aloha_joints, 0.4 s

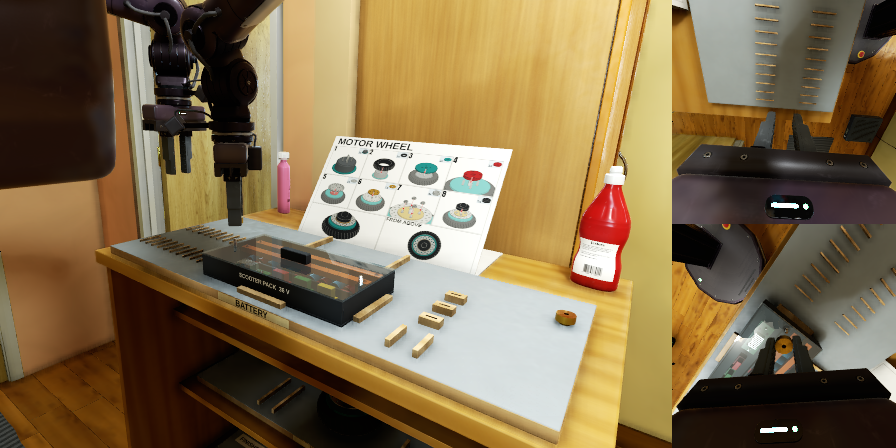R joints 106 -10 -111 82 -69 19 48, 421 116 105, 0 -1 -100, 71 71 -1, 23. L joints 125 59 -130 102 -78 15 39, 471 344 156, -1 0 -100, -100 -1 1, 23. Torso joints 804. Base. Camera -25 -410 280, 78 57 -26, 59 -80 3
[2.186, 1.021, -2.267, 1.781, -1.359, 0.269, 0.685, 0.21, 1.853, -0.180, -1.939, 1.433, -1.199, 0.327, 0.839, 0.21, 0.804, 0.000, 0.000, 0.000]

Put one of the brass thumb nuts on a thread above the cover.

[2.186, 1.021, -2.267, 1.781, -1.358, 0.269, 0.685, 0.21, 1.807, -0.209, -1.958, 1.393, -1.179, 0.296, 0.829, 0.00, 0.804, 0.000, 0.000, 0.000]
